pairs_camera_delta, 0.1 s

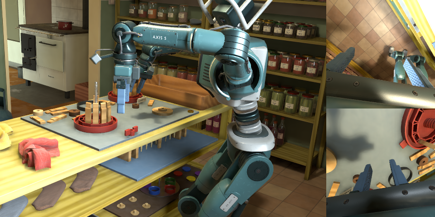R -137 -89 1947, -36 89 27, -73 -10 -67, 40. L -118 -16 1203, -6 95 30, 2 -29 96, 110. Base. Camera 1446, 6 -95 -29

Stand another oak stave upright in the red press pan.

R: position x=+17 y=-8 z=+66 rotation rx=-5.3 ry=+7.5 rz=-1.4 | L: position x=+0 y=+0 z=+0 rotation rx=-0.1 ry=+0.0 rz=+0.0 | base forward=+0 left=+0 turn_left=+0.0
